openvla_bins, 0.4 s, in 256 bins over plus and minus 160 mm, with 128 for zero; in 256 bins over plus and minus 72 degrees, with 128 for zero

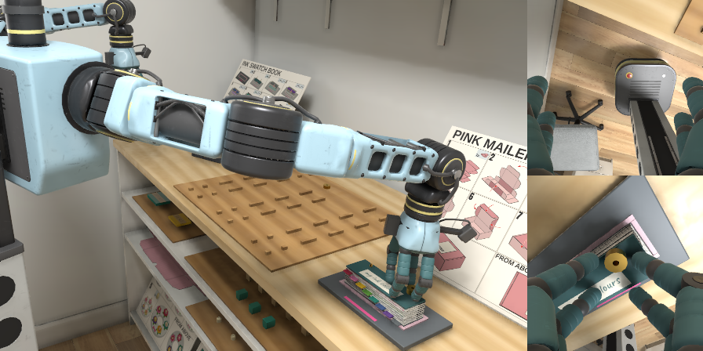R 239 186 846, -12 92 36, -8 35 -93, 27, tips 18 -21 131, 19 22 131, -19 21 131, -19 -21 131. L -374 -211 1334, -4 93 36, 79 25 -56, 112, tips 19 66 131, 19 -66 131, -19 -66 131, -19 66 131. Base. Camera 538, 4 -93 -36

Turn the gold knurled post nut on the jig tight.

134 131 119 131 50 97 61 128 128 128 128 128 128 128 128 128 128 128 128 128 128 128 128 128 128 255 128 128 128 128 128 128 128 128 128 128 128 128 128 128 128
